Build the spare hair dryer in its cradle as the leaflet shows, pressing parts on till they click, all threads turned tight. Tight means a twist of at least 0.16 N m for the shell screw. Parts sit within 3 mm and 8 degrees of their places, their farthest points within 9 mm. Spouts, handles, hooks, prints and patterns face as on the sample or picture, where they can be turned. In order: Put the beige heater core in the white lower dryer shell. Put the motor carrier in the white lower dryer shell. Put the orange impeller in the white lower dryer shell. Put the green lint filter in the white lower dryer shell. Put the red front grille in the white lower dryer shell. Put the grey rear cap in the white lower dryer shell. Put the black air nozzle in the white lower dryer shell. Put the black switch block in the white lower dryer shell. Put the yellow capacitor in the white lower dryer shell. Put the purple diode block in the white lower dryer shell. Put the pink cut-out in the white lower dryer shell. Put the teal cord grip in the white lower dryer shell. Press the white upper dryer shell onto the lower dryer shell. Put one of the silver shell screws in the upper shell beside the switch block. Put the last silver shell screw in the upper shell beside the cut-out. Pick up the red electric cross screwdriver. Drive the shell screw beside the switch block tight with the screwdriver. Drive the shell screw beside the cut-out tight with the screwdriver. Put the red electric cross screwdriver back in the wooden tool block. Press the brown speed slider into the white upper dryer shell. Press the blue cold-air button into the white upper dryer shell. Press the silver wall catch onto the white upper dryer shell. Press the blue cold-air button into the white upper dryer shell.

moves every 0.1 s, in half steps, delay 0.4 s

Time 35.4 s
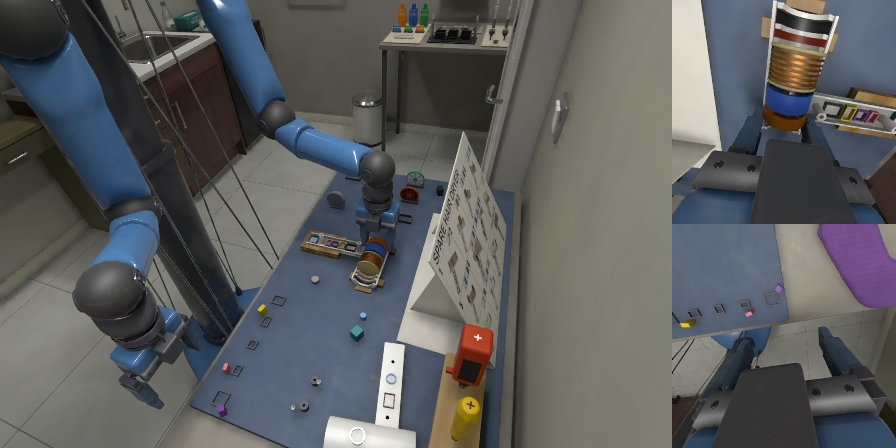C542 R421649324500600500465500406094e389615393 L514672415500600500407500536054e454608468

L500496500
L500476500
L502458508
L521456542
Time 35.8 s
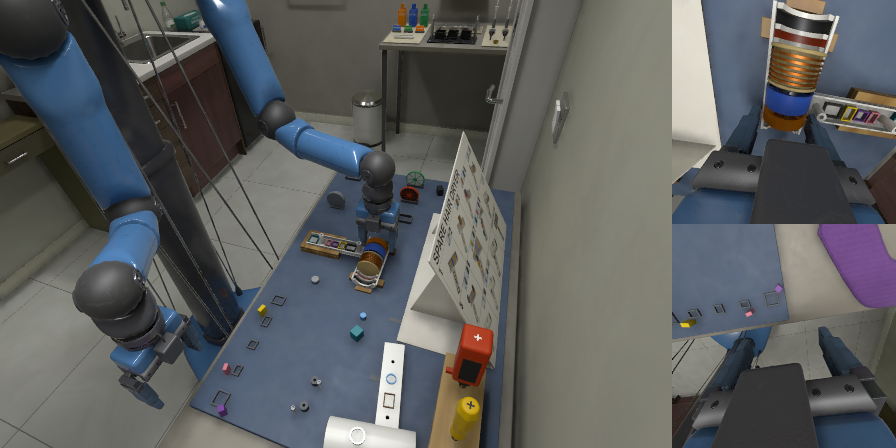C542 R421649324500600500465500406094e389615393 L514672415500600500407500536063e454608468

L540464579
L549476601
R500498502 L553486608500500502512
L555488608
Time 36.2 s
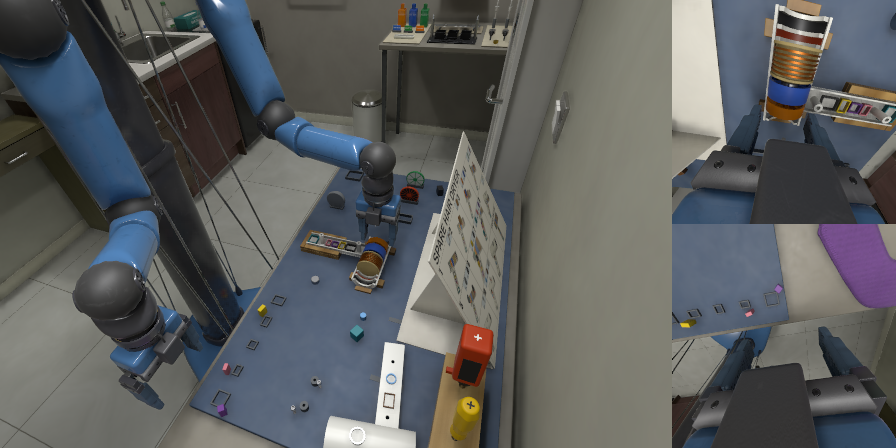C542 R421649323500600500465500406094e389615393 L515666417501600500407501536062e454608468

L555488608
L555488608
L553488608
L553488608
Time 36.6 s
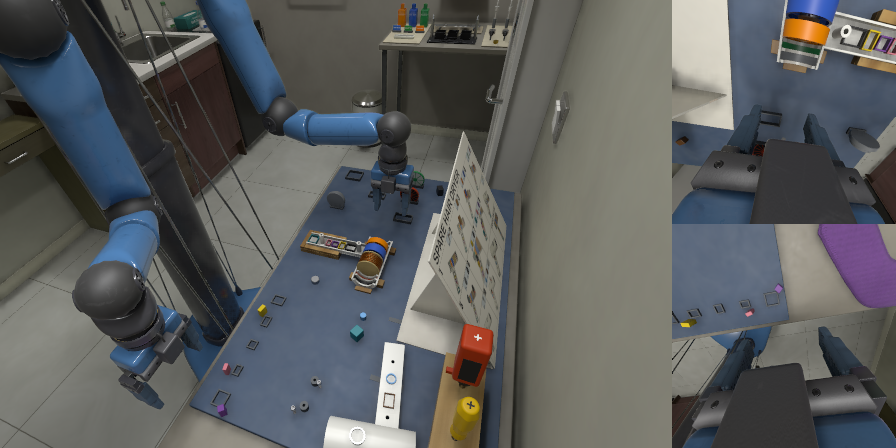C542 R421649324500600500465500406094e389615393 L526661439500600500407500536062e455609476

L555490606
L548498597
L540508581
L527516553
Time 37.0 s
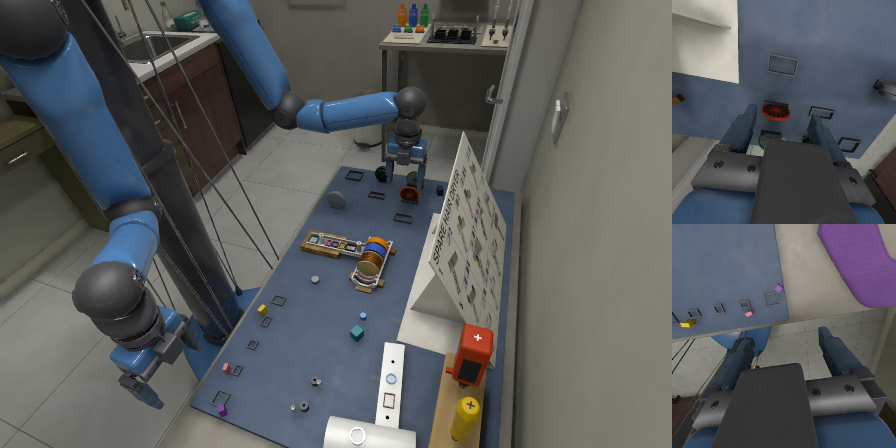C542 R421649324500600500465500406094e389615393 L538658463499600500407500536074e460609482

L513522528
L506514509
hold
hold
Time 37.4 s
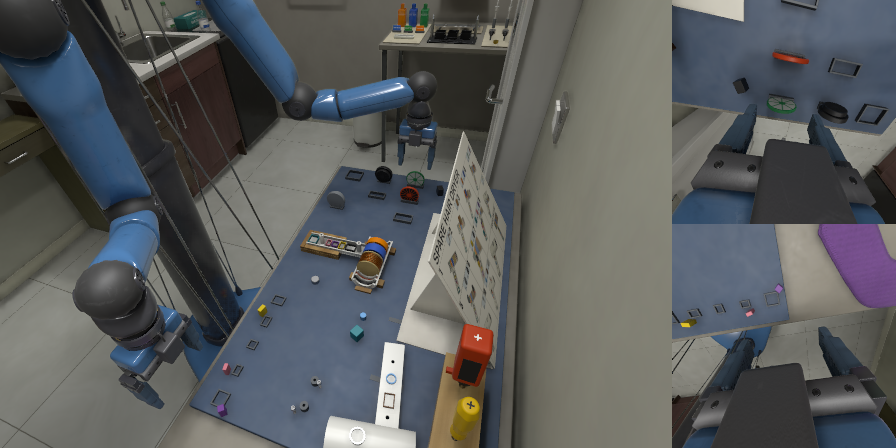C542 R421649324500600500465500406094e389615393 L547659483499600500407500536074e468606488

hold
hold
L500514498
L501530498
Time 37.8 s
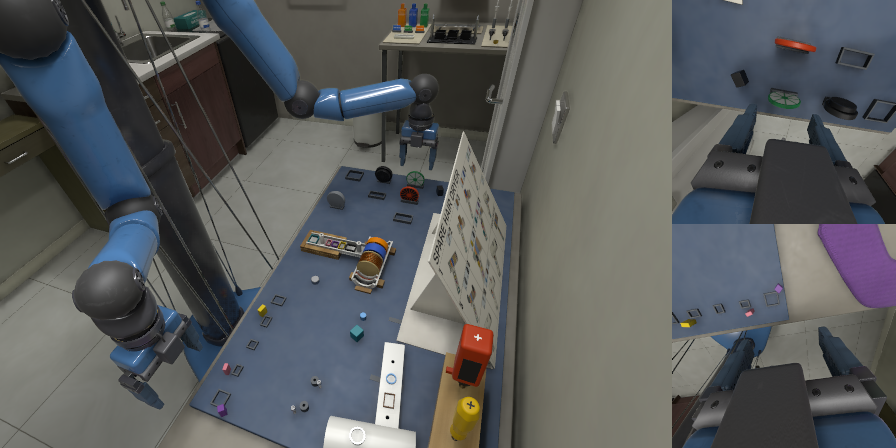C542 R421649324500600500465500406094e389615393 L549661485500600500407500536074e469605490

L501544498
L501550498
L500538500
L500518500500500498477
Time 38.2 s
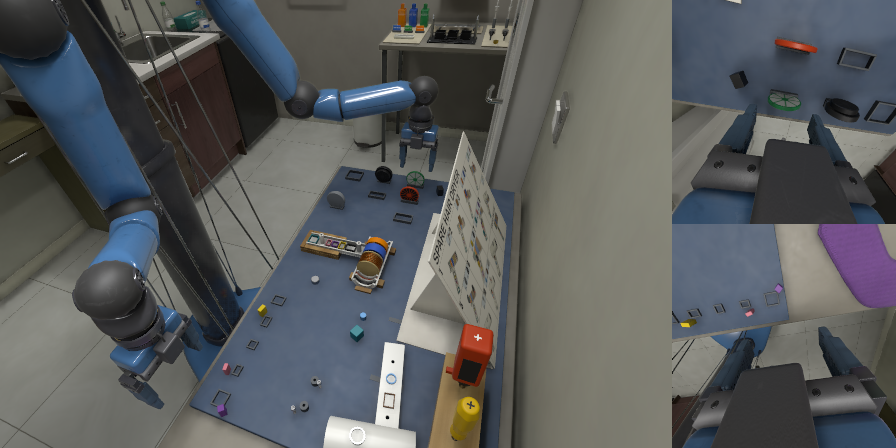C542 R421649324500600500465500406094e389615393 L549663485500600500407500536074e469605490

hold
L498500500
hold
hold
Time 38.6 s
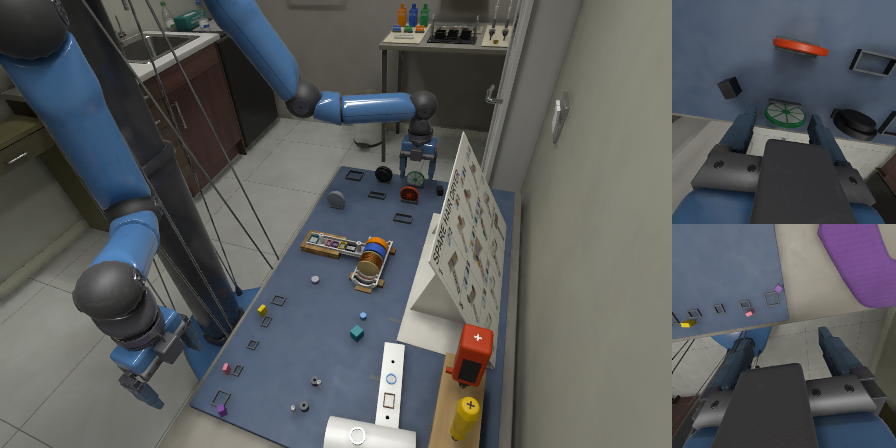C542 R421649324500600500465500406094e389615393 L549672485500600500407500536074e470605489

hold
L500496500500500500495
L500478500
L500456498
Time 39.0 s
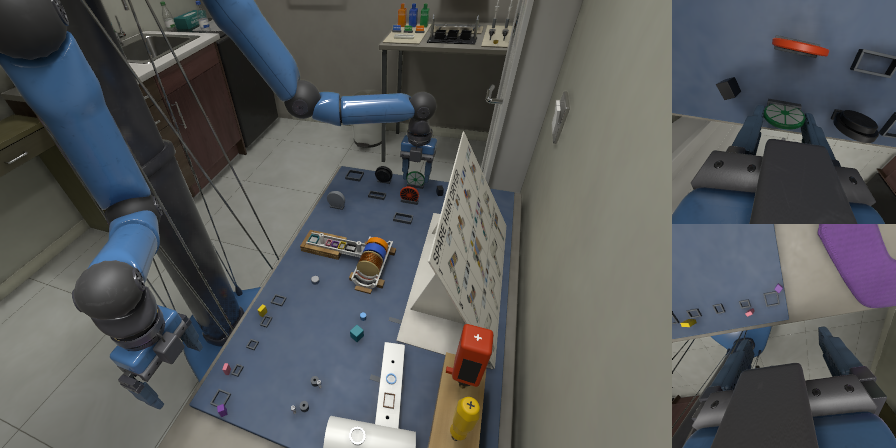C542 R421649324500600500465500406094e389615393 L549673485500600500407500536055e469605489

L494434493
L489422482
L476434452
L461456425
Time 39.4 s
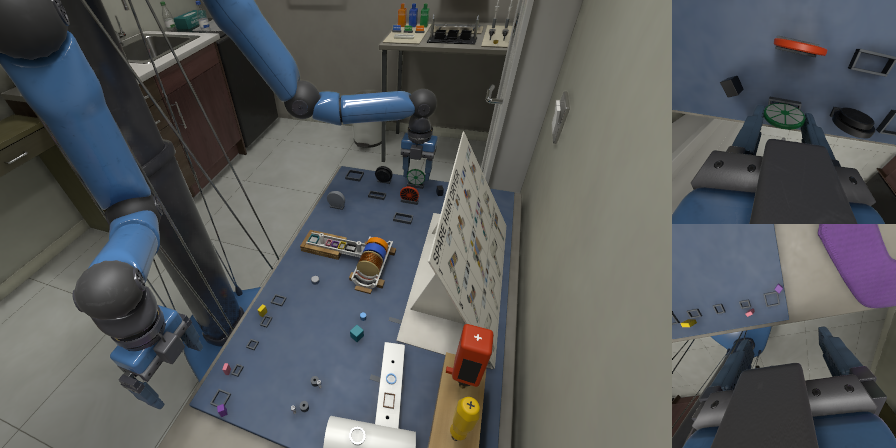C542 R421649324500600500465500406094e389615393 L549669485500600500407500536055e469605489

L451484407
L449506399
L446516398
L446516398
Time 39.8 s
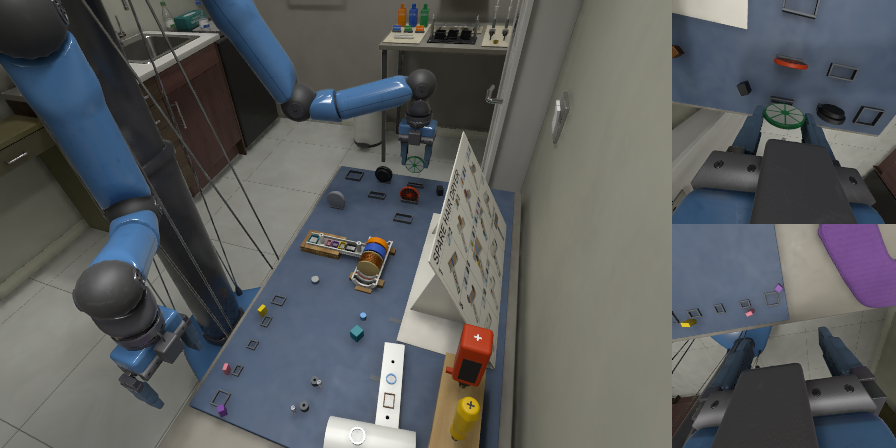C542 R421649324500600500465500406094e389615393 L545655477501600500407501536055e467606488

L446518398
L448518397
L448518397
L449518401
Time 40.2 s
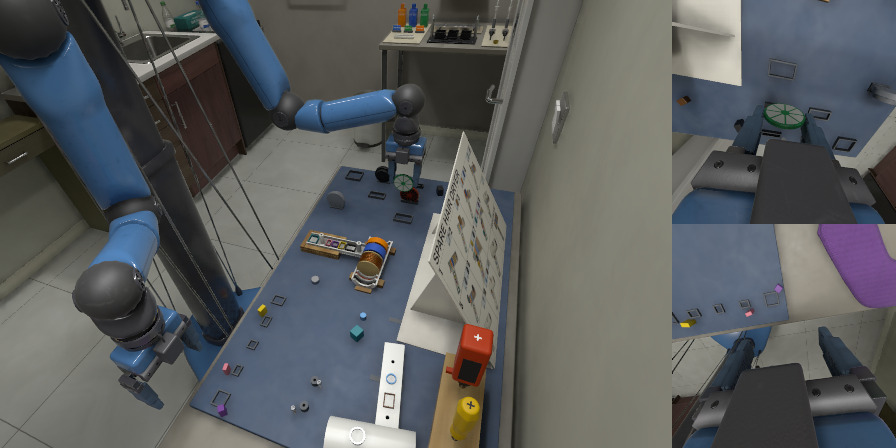C542 R421649324500600500465500406094e389615393 L534656455501600500407500536055e460609482

L454522412
L462528429
L477528454
L491526480
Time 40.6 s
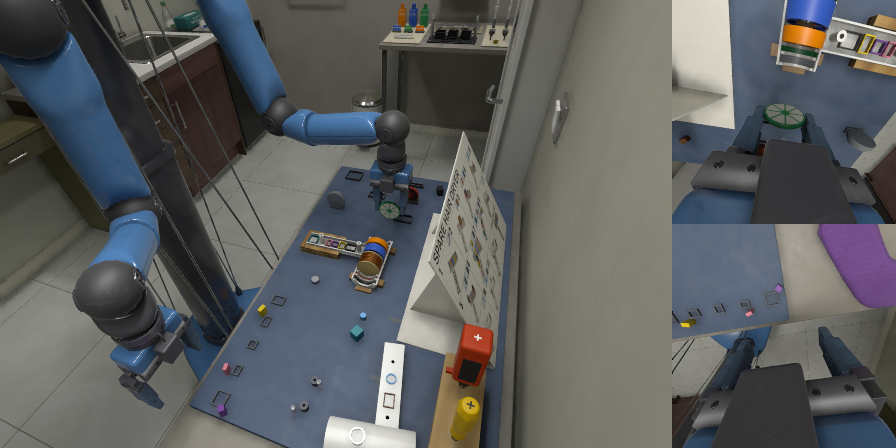C542 R421649324500600500465500406094e389615393 L522660432500600500407500536055e455609475

L497516495
hold
hold
L500500500
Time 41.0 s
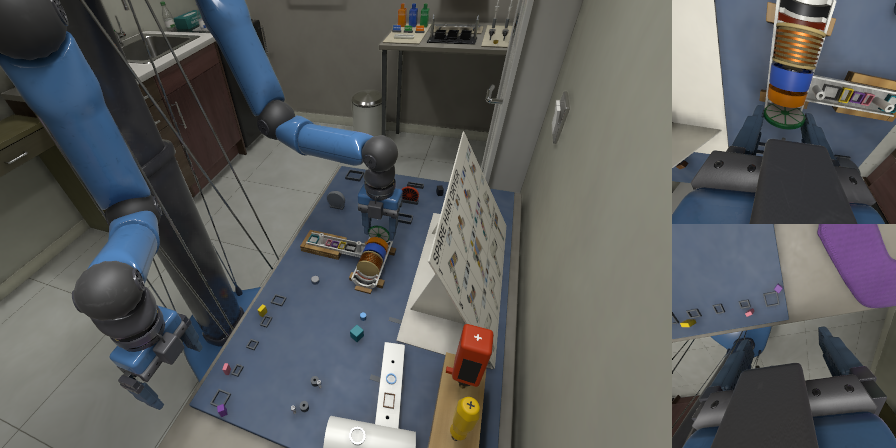C542 R421649323500600500465500406094e389615393 L515666419500600500407500536055e454608470

hold
hold
hold
L500502500
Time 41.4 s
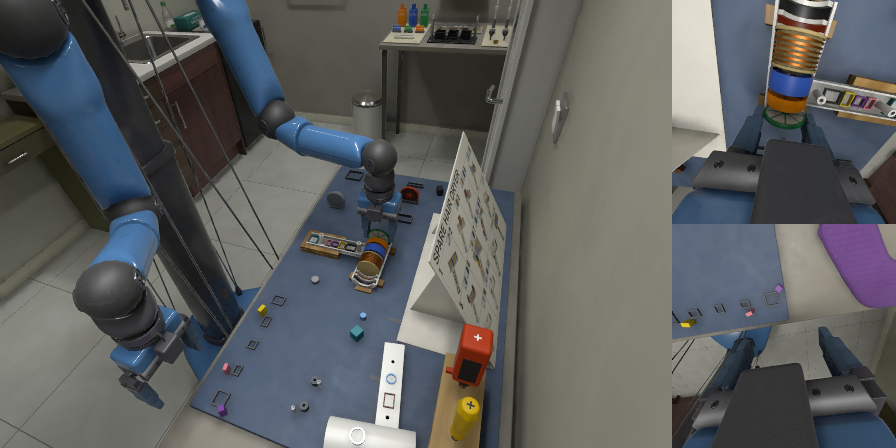C542 R421649324500600500465500406094e389615393 L515667418500600500407500536055e454608470

L500506498
L500510498
L500514500
L500516500
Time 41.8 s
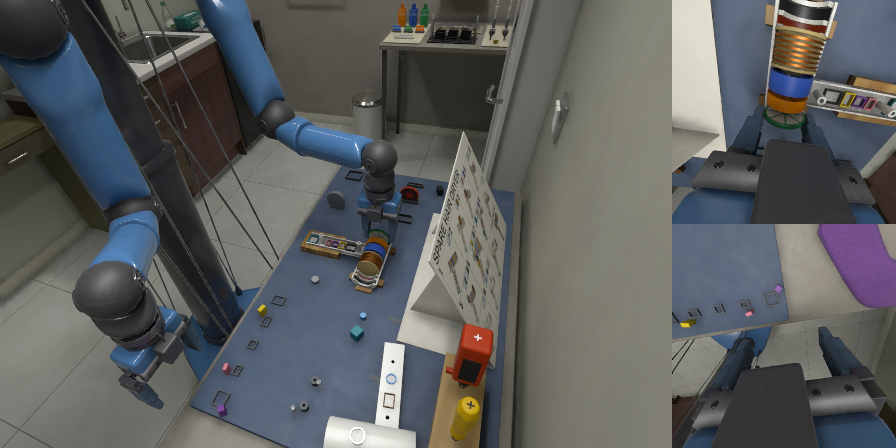C542 R421649324500600500465500406094e389615393 L515667418500600500407500536055e454608470

L498516500
hold
L500502500
hold
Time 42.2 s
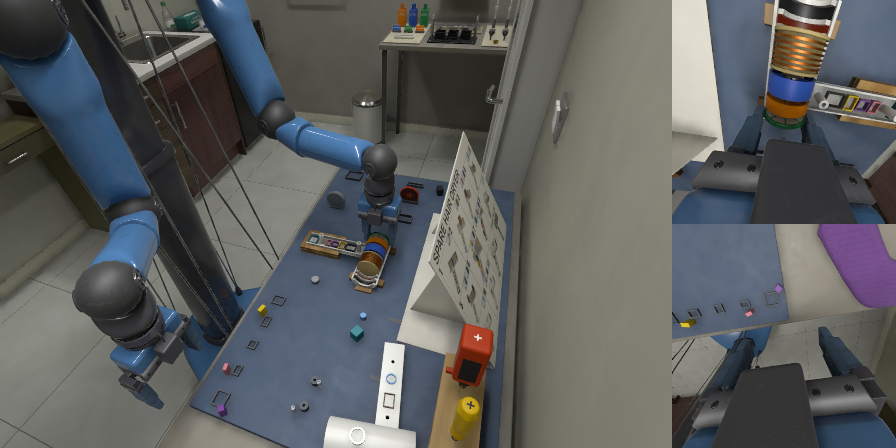C542 R421649324500600500465500406094e389615393 L515670418500600500407500536055e454608469

hold
L500500500500500500510
L500500500500500500507
hold
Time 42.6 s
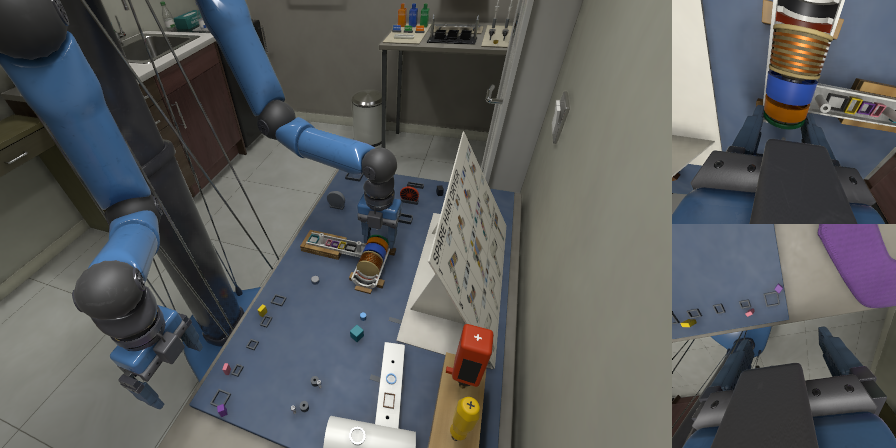C542 R421649324500600500465500406094e389615393 L515672418500600500407500536055e454608469

hold
hold
hold
L500496502
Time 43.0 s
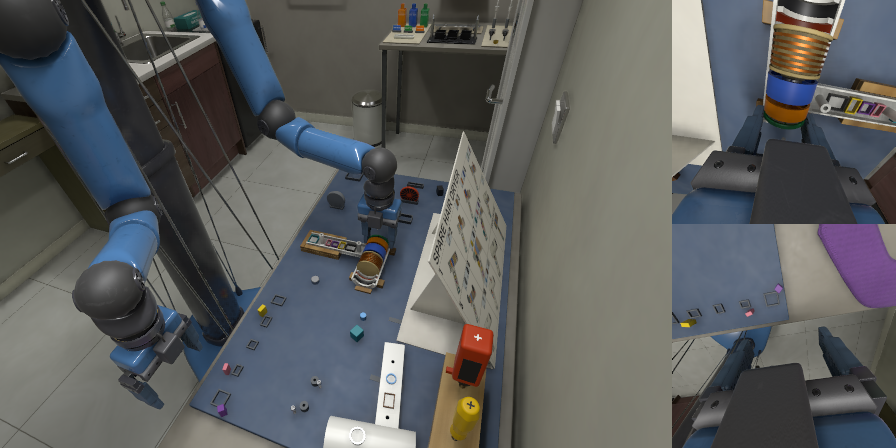C542 R421649324500600500465500406094e389615393 L515672418500600500407500536055e454608469

L499476502
L502458508
L522454538
L543460576
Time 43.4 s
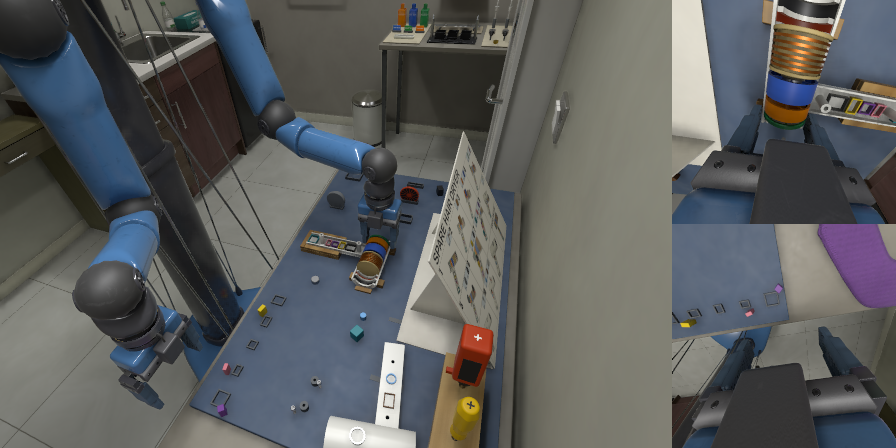C542 R421649324500600500465500406094e389615393 L515672418500600500407500536062e454608469

L555470598
L558478603500500502512
L559482605
L560484603
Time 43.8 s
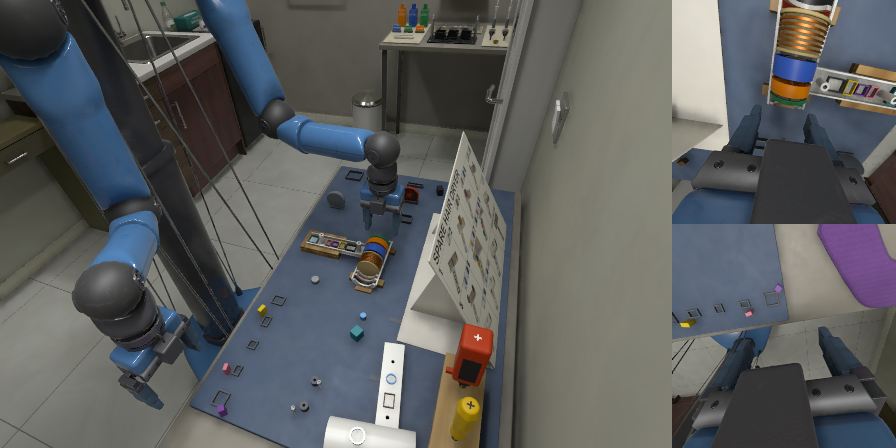C542 R421649323500600500465500406094e389615393 L518663424500600500407500536062e454609471

L554492594
L544502580
L529514553
L515520527
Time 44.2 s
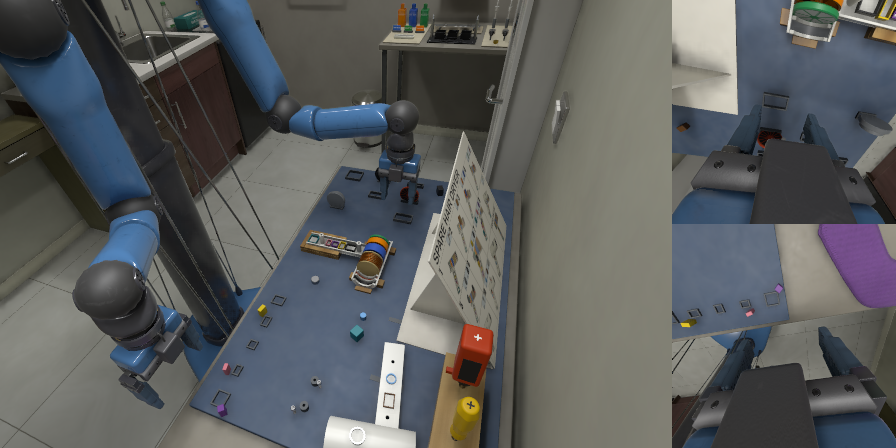C542 R421649324500600500465500406094e389615393 L531658447499600499407500536064e458609478

L507514511
hold
hold
hold
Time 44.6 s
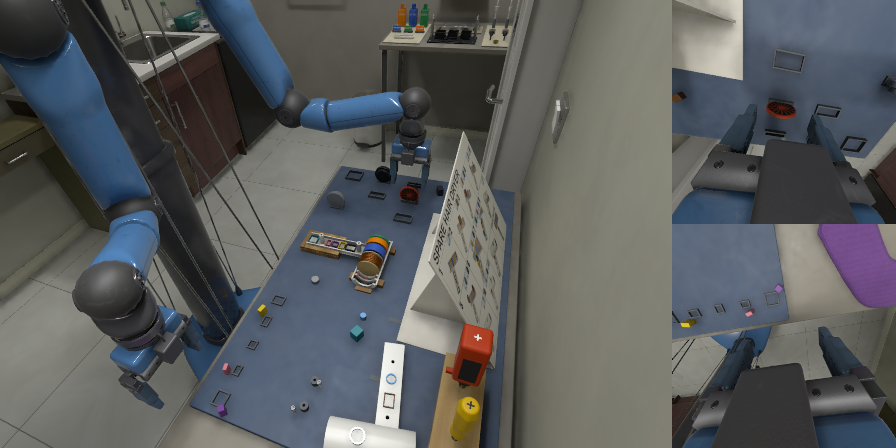C542 R421649324500600500465500406094e389615393 L539660462499600500407500536074e462608482

hold
hold
L500514498
L500530498
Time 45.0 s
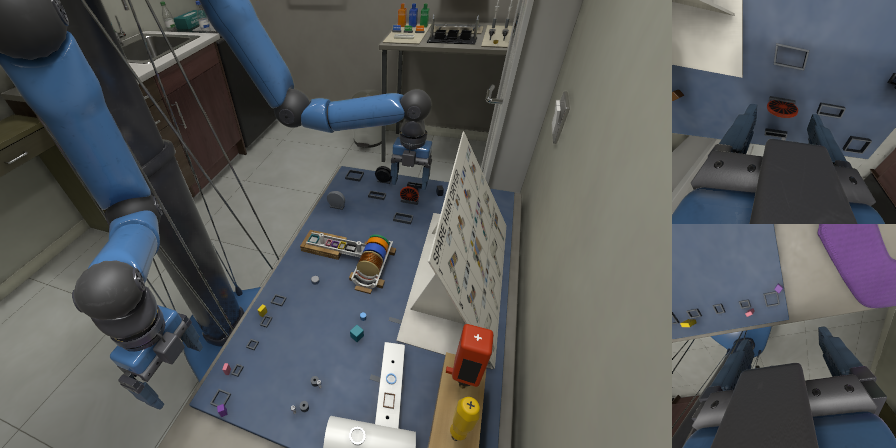C542 R421649324500600500465500406094e389615393 L540661463500600500407500536074e463607483

L500544498
L500550498
L500536500
L500518500500500498477
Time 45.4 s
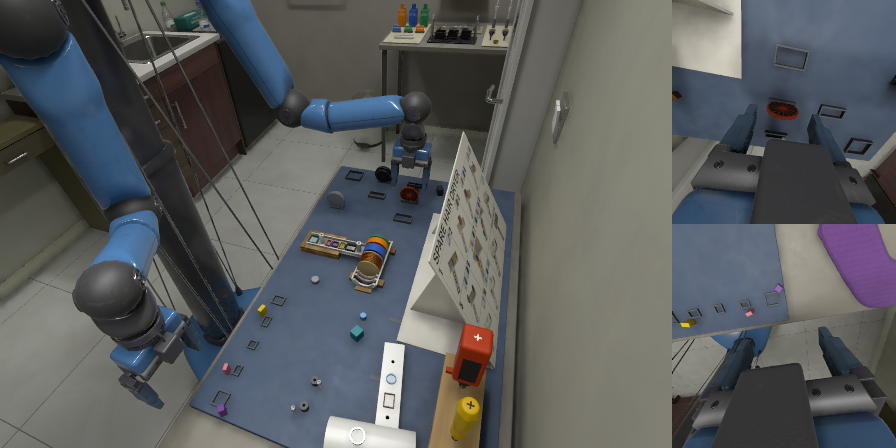C542 R421649324500600500465500406094e389615393 L540663463499600500407500536074e463607483

hold
hold
hold
hold
